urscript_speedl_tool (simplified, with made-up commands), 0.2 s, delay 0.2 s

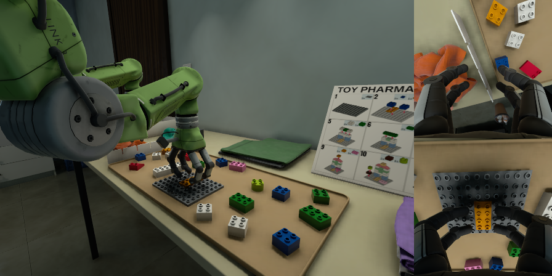R -54 246 525, 0 100 0, -70 0 71, 40, tips 19 -29 131, 18 26 130, -18 26 130, -18 -27 130. L -294 182 801, -3 100 -1, 37 0 -93, 53, tips 18 35 147, 18 -35 147, -18 -35 147, -18 34 147. Base. Camera 1031, -1 24 97, 100 3 0

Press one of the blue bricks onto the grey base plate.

right: speedl(in_tool([-0.001, 0.001, -0.026, 0.00, 0.00, 0.00]), a=5)
right: rq_move(167)
right: set_thumb([0.000, 0.000, 0.000])
right: set_index([0.000, 0.000, 0.000])
right: set_middle([0.000, 0.000, 0.000])
right: set_ring([0.000, 0.000, 0.000])
left: speedl(in_tool([0.004, 0.021, 0.009, 0.04, -0.06, 0.72]), a=5)
left: rq_move(147)
left: set_thumb([0.000, 0.000, 0.000])
left: set_index([0.000, 0.000, 0.000])
left: set_middle([0.000, 0.000, 0.000])
left: set_ring([0.000, 0.000, 0.000])
set_base([0.000, 0.000, 0.00])
